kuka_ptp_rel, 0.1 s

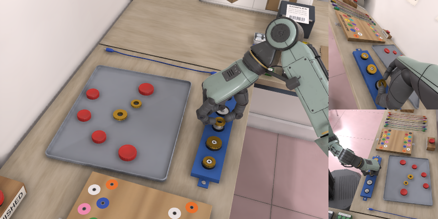R joints 64 0 120 37 -105 -60, 352 -276 31, 0 0 -100, 98 18 0, 12, tips 23 34 130, 24 75 131, 8 54 76, -13 51 67. Torso joints 618. Camera 563 356 681, -8 -72 -69, -100 6 5

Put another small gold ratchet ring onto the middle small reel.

PTP_REL {A1 -0.01, A2 -0.13, A3 -0.20, A4 -0.06, A5 0.28, A6 -0.20}
GRIP(0.0)
